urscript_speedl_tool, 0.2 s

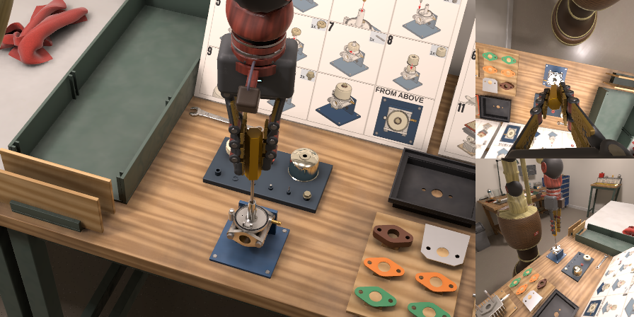R 35 749 742, 0 100 0, -99 0 11, 21. Base. Camera 947, 1 71 70, 100 -2 0

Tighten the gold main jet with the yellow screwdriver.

speedl(in_tool([-0.006, -0.001, -0.001, 0.00, 0.00, 0.00]), a=5)
rq_move(233)
set_base([0.000, 0.000, 0.00])
